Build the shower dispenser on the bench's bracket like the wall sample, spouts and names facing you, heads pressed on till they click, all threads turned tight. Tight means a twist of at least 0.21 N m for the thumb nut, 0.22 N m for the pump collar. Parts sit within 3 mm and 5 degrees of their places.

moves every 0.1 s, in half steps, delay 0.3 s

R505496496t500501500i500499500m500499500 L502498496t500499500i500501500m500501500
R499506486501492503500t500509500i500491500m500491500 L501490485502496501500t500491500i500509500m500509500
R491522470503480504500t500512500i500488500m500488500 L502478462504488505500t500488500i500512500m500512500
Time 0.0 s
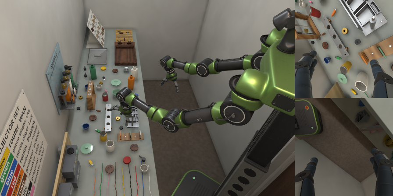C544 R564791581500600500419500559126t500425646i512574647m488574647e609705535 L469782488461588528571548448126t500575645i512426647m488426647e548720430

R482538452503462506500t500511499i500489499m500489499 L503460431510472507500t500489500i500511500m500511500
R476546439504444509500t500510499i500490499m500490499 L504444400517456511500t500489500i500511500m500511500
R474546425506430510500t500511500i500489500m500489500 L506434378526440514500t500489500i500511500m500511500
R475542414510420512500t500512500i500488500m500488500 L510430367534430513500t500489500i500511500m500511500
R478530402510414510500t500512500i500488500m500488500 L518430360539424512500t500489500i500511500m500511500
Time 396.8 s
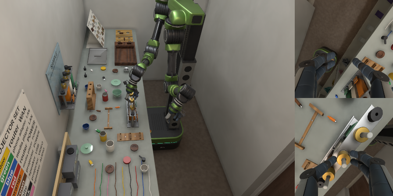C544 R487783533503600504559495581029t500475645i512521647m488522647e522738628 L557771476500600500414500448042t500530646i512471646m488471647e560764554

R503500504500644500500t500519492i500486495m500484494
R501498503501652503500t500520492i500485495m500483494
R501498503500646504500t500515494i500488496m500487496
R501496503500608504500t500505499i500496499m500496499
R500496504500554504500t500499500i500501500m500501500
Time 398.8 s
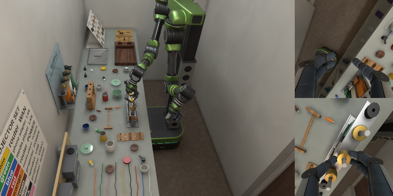C544 R487784534505600503585494552025t500477645i512519646m488519646e523734623 L557771475500600500414500448042t500530646i512471646m488471647e560764554

R500494504500554504500t500498501i500501500m500501500
R500496504501480503500t500497500i500502500m500502500
R500496504502418501500t500497500i500504500m500504500
R501496503502378501500t500496500i500504500m500504500
R501496503500358500500
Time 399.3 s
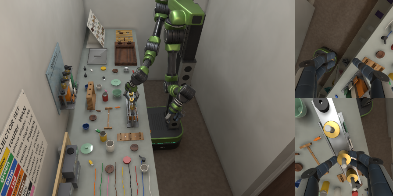C544 R487784533505600499598495481027t500476645i512520646m488520646e523723616 L557771475500600500414500448042t500530646i512471646m488471647e560764554

R501498503499350502500i500503500m500503500
R499498502497354501500t500504500i500496500m500496500
R499498502496394503500
R499498502496446503500t500504500m500495500
R501498503497520501500t500504500i500496500m500497500
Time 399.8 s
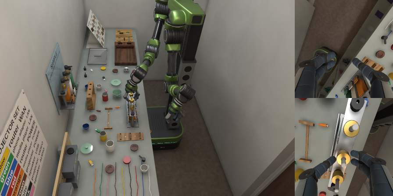C544 R488784534504600505573494568035t500473645i512524646m488524647e523736626 L557771476500600500414500448042t500530646i512471646m488471647e560764554

R503500504498582499500t500505499i500496499m500496499
R503500504500624500500t500517494i500487496m500487496
R501500503499644502500t500527487i500480491m500478491
R501498503501652503500i500480492
R501496503500646504500t500525489
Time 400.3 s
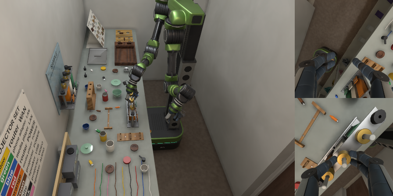C544 R487784534504600504574494567026t500477645i512520646m488520647e523736625 L557771476500600500414500448042t500530646i512471646m488471647e560764554

R500496504500608504500t500524490
R500496504500564504500
R502496505501528503500
hold
hold
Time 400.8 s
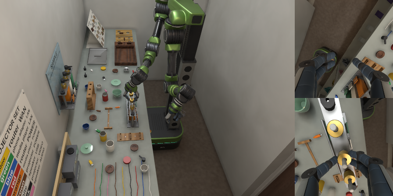C544 R487784533505600499599495484023t500479644i512519646m488519646e523721615 L557771475500600500414500448042t500530646i512471646m488471647e560764554

hold
Rt500518493i500486495m500485494
R501496503500490500500t500506499i500495499m500495499
R501496503500452500500t500499500i500501500m500501500
R501496503500408500500t500498500i500502500m500502500
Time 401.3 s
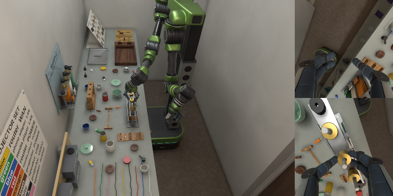C544 R487784534505600499597495476024t500478644i512519646m488519646e523720614 L557771476500600500414500448042t500530646i512471646m488471647e560764554

R501498503500372500500t500498500i500503500m500503500
R501496503499356502500t500497500i500503500m500503500
R501496503499348502500m500503500
R499496502496354503500t500503500i500496500m500496500
R499498502496392503500t500504501
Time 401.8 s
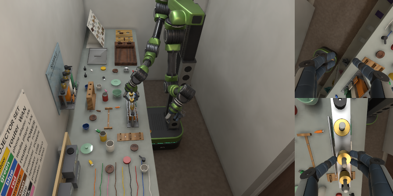C544 R487784533506600503594494534031t500475645i512523646m488523646e523732622 L557771476500600500414500448042t500530646i512471646m488471647e560764554

R499498502496446503500
R501500503497520501500t500504499i500497499m500497499
R503500504498584499500t500516493i500488495m500488495
R503500504500626500500t500526488i500480492m500480492
R501498503499646502500t500523489i500482493
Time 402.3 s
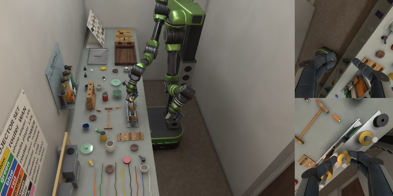C544 R487784534503600504562495578026t500477645i512520646m488520646e522738628 L557771475500600500414500448042t500530646i512471646m488471647e560764554

R501498503501654503500t500525489i500480493m500479492
R501496503500650504500t500519493i500484495m500484495
R500496504500610504500t500506498i500494498m500494498
R500496504500556504500t500499500i500501500m500501500
R501496503501480503500t500498500i500502500m500502500
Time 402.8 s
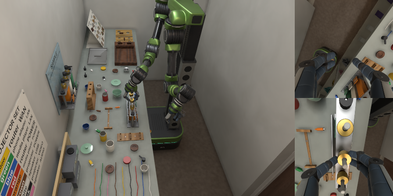C544 R487784534506600500600494504024t500479644i512519646m488519646e523727618 L557771475500600500414500448042t500530646i512471646m488471647e560764554

R501496503502418501500t500497500i500503500m500503500
R501496503500374500500i500503500m500503500
R500498504499354502500
R500496504499348502500
R499496502496354503500t500502501i500497500m500496500
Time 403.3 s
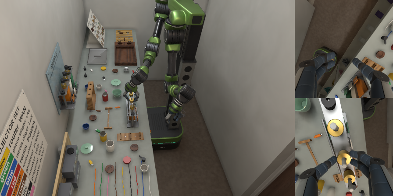C544 R487784533506600502597494524032t500474644i512523646m488523646e523728619 L557771475500600500414500448042t500530646i512471646m488471647e560764554

R500496500496392503500
R499498502496446503500t500498501i500496501
R500500504497520501500t500502500i500499500
R502500505500582500500t500514495i500491497m500490497
R503500504500626500500t500525490i500483493m500483493
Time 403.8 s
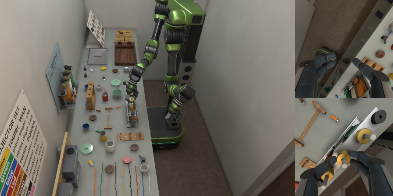C544 R487784533503600504556495583029t500474645i512521646m488520646e522738628 L557771475500600500414500448042t500530646i512471646m488471647e560764554

R502498501499646502500t500521491i500485494
R502498501499654502500t500522491i500483494m500482493
R501496503500650504500t500517493i500487495m500486495
R500494504500610504500t500506499i500495499m500495499
R500494504502556505500t500499500i500501500m500501500
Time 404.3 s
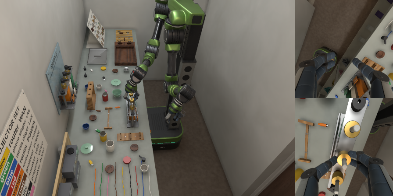C544 R487784534507600501599493514024t500478644i512519645m488519646e523731621 L557771475500600500414500448042t500530646i512471646m488471647e560764554

R500494504501480503500t500498500i500502500m500502500
R501496503502418501500t500497500i500503500m500503500
R500496504500376500500
R500498504500354500500i500502500
R498498504499348502500i500501500
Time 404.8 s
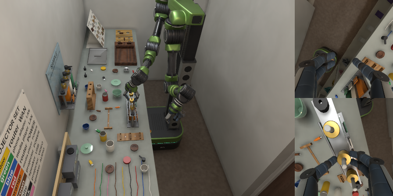C544 R487784533505600500600495496029t500475644i512521646m488521646e523725617 L557771475500600500414500448042t500530646i512471646m488471647e560764554

R499498502496352503500t500502501i500497501m500497501
R500496500496392503500m500496500
R500498500496446503500t500498501i500496500m500496500
R501498503497520501500t500507498i500495498m500495498
R503500504498582499500t500518493i500488495m500487495
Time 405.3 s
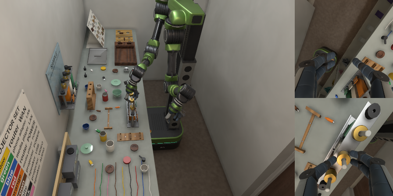C544 R487784534503600505561494579029t500475645i512521647m488521647e522738627 L557771476500600500414500448042t500530646i512471646m488471647e560764554

R503498504500626500500t500526488i500482492m500481492
R501498503499646502500t500524490
R501496503501654503500t500525488i500480491m500479491
R501496503500650504500t500520492i500484494m500483494
R498494504500610504500t500507498i500494498m500494498
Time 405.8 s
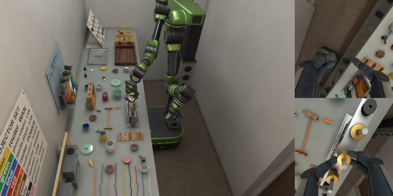C544 R487784534506600503590494543024t500478644i512518645m488519646e523734623 L557771475500600500414500448042t500530646i512471646m488471647e560764554

R498494504500556504500t500499500i500501500m500501500
R500494504501480503500t500498500i500502500m500502500
R500496504502418501500t500497500i500503500m500503500
R500496504500374500500
R500498504499354502500
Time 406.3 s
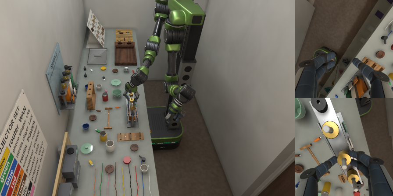C544 R487784533505600499598495483028t500476644i512521646m488521646e523722615 L557771475500600500414500448042t500530646i512471646m488471647e560764554

R501498503499348502500
R499498502496354503500t500501502i500498501m500497501
R500496500496392503500t500502502i500497501
R499498502496446503500i500497501m500496500
R501498503497520501500t500505500i500497500
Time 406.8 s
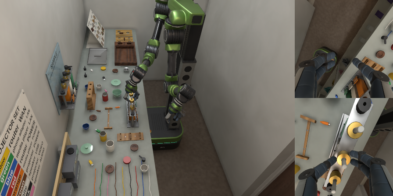C544 R487784534504600505573494568031t500474644i512522646m488522646e523736626 L557770476500600500414500448042t500530646i512471646m488471647e560764554

R503500504500582500500t500506498i500496499m500496499
R503500504500626500500t500516494i500488496m500488496
R503500504499646502500t500524489i500481492m500480492
R501498503499654502500t500522491i500482493
R501496503500648504500t500520492i500483494m500482494
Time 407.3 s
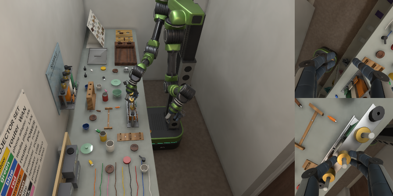C544 R487784534505600504579494560025t500477645i512519646m488520647e523736625 L557771476500600500414500448042t500530646i512471646m488471647e560764554

R500496504500610504500
R500496504502566505500
Rm500482493
Rt500514495i500488496m500487495
R502496505t500513496i500489496m500488496
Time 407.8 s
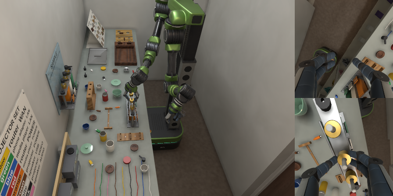C544 R487784533505600499597495478024t500478644i512519646m488519646e523721615 L557771475500600500414500448042t500530646i512471646m488471647e560764554

R502496505500500500500t500513496
hold
hold
hold
Rt500510496i500492497m500491497
R501496503500490500500t500504499i500497499m500497499
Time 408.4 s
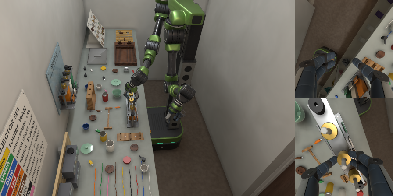C544 R487784534504600499597496475024t500477645i512519646m488519646e523719614 L557771475500600500414500448042t500530646i512471646m488471647e560764554

R501496503500452500500t500499500i500501500m500501500
R501496503500408500500t500498500i500502500m500502500
R501498503500372500500t500497500i500503500m500503500
R500498504499354502500t500496500i500503500m500504500
R500498504497348501500i500503500
R499496502496354503500t500504500i500496500m500496500
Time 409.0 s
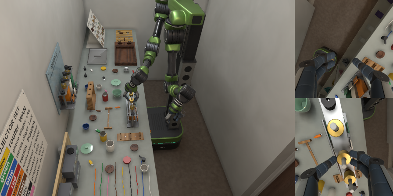C544 R487784533506600502597494523031t500474645i512522646m488522646e523728619 L557771475500600500414500448042t500530646i512471646m488471647e560764554

R499496502496394503500t500504500m500495500
R499498502496446503500t500504500
R501500503497520501500t500499500i500501500m500499500
R503500504500582500500t500511496i500492497m500491497
R503500504500624500500t500523490i500483493m500483493
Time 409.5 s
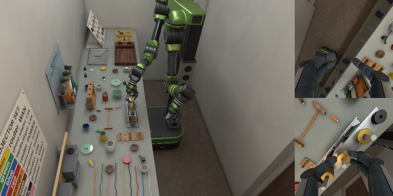C544 R487784534502600504556495582028t500475645i512520647m488520647e522738628 L557771476500600500414500448042t500530646i512471646m488471647e560764554

R501498503500644500500t500529486i500477491m500477490
R501498503499652502500t500527488
R501496503500648504500t500521492i500483494m500483494
R500496504502608505500t500507498i500494498m500494498
R500494504502554505500t500499500i500501500m500501500
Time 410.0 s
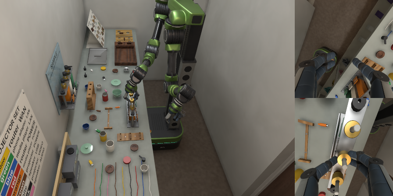C544 R487785534507600501597493524023t500478643i512518646m488519646e523731621 L557771475500600500414500448042t500530646i512471646m488471647e560764554

R500496504501480503500t500498500i500502500m500502500
R500496504500418500500t500497500i500503500m500503500
R500496504500376500500
R500496504499356502500
R501496503499348502500
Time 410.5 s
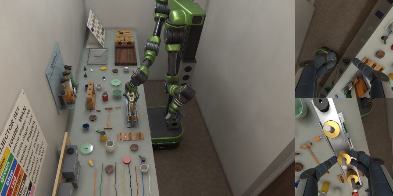C544 R487784533506600501600494505030t500475644i512522646m488522646e523725617 L557771475500600500414500448042t500530646i512471646m488471647e560764554

R500498500496354503500t500501502i500498501m500497501
R500498500496394503500t500502502i500497501m500496501
R499498502496446503500t500503501i500496500m500496500
R500498504497520501500t500505500i500497500
R502500505500582500500t500505499i500496499m500495499
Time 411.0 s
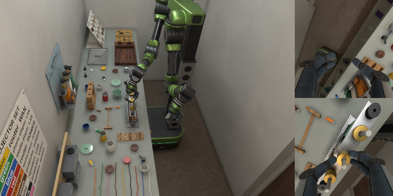C544 R487784533503600504558495581029t500475646i512521647m488520647e522738627 L557771475500600500414500448042t500530646i512471646m488471647e560764554

R503500504500624500500t500515495i500489497m500488496
R503500504500646500500t500523490i500483493m500481492
R502498501499652502500t500521491i500485494m500483493
R501498503500648504500t500515495i500489496m500488496
R498496504502608505500t500504499i500496499m500496499
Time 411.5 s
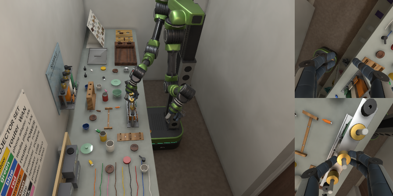C544 R487785534506600503590494543024t500477645i512518646m488519646e523734624 L557771475500600500414500448042t500530646i512471646m488471647e560764554

R500496504502554505500t500499500i500501500m500501500
R500496504501480503500t500497500i500502500m500502500
R500496504500418500500t500497500i500503500m500503500
R500496504500376500500t500496500i500504500m500504500
R500496504500356500500t500496500i500506500m500506500
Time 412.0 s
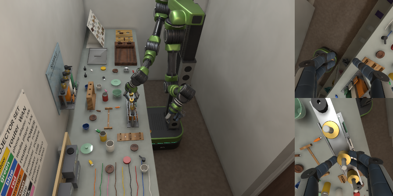C544 R487785533505600500599495489029t500475645i512521646m488521647e523722615 L557771475500600500414500448042t500530646i512471646m488471647e560764554

R501496503499348502500
R500496500496354503500t500504500i500496500m500495500
R500498500496394503500t500509500i500495500m500495500
R499498502496446503500t500504500m500495500
R501498503497520501500i500496500m500496500
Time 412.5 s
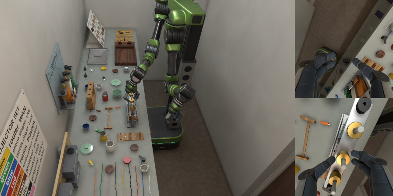C544 R487784534504600505573494568037t500472645i512525646m488525647e523736626 L557771476500600500414500448042t500530646i512471646m488471647e560764554

R502500505498582499500t500509497i500492498m500491497
R503498504500624500500t500518493i500487495m500486495
R501500503499644502500t500515495i500491497m500489496
R502498501501652503500t500516494i500490496m500488496
R501498503500648504500t500513496i500492497m500490497
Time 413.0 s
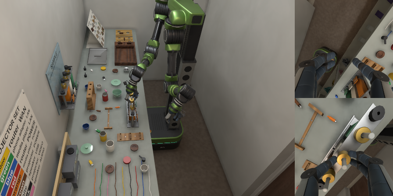C544 R487785534505600503580494560025t500477645i512518646m488519646e523736626 L557771476500600500414500448042t500530646i512471646m488471647e560764554

R498496504500610504500t500504499i500497499m500497499
R498496504500556504500t500499500i500501500m500501500
R500496504501480503500t500498500i500502500m500502500
R501496503502416501500t500496500i500503500m500503500
R501496503500374500500
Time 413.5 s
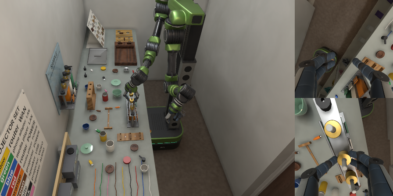C544 R487785533505600499598495481026t500477644i512520646m488521646e523721615 L557771475500600500414500448042t500530646i512471646m488471647e560764554

R500496504500354500500i500502500m500502500
R500496504497346501500i500501500
R499498502496352503500t500502501i500497501m500496500
R500498500496392503500t500503501m500495500
R500498500496438503500t500503501i500496500
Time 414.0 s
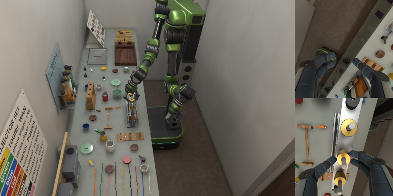C544 R487785534505600504585493553033t500473644i512523646m488524647e523735624 L557770476500600500414500448042t500530646i512471646m488471647e560764554

Rt500504500i500497500
R501498503498500499500t500505499i500495499m500496499
R502498505500546500500t500517493i500486495m500487495
R502498505500592500500t500526488i500479491m500479491
R503498504500630500500t500524489i500480492m500480492
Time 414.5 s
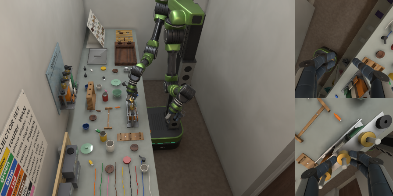C544 R487785534503600504553495585026t500476645i512520647m488520647e521739628 L557771475500600500414500448042t500530646i512471646m488471647e560764554

R501498503499648502500t500522491i500481493m500481493
R501496503501656503500
R501496503500652504500
R500496504502614505500
R500494504502568505500
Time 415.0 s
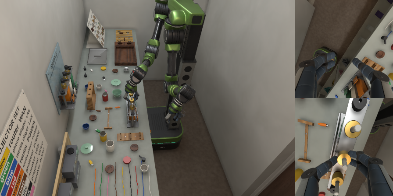C544 R487785534507600501599493514024t500478644i512519646m488519646e523731621 L557771475500600500414500448042t500530646i512471646m488471647e560764554

hold
hold
R502496505
hold
Rt500517494i500486495m500485495
